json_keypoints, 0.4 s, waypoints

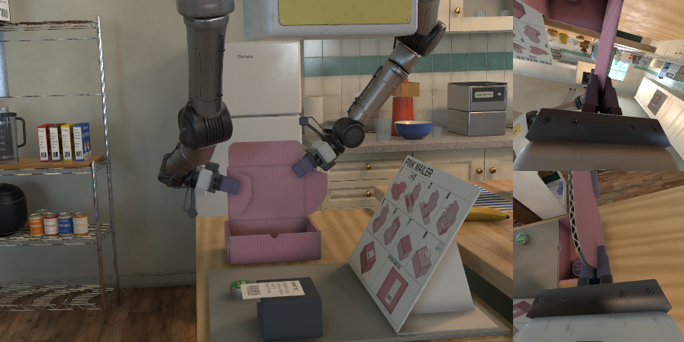R 442 -92 209, 12 82 -57, 98 -18 -5, 3. L 470 84 173, -19 -93 -31, 98 -19 -5, 7. Base. Camera -1168 486 506, 95 -27 -17, -28 -96 -3
{"right": {"points": [427.4, -190.0, 277.0, 430.7, -90.1, 209.6, 453.1, -94.2, 208.5]}, "left": {"points": [493.1, 196.1, 209.5, 483.0, 81.8, 171.9, 456.4, 86.9, 173.2]}, "base": [0.0, 0.0, 0.000]}

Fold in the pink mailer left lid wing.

{"right": {"points": [426.7, -189.4, 276.8, 419.8, -87.9, 209.3, 464.7, -96.5, 207.3]}, "left": {"points": [493.4, 196.2, 210.3, 479.7, 82.5, 173.1, 460.1, 86.4, 174.0]}}
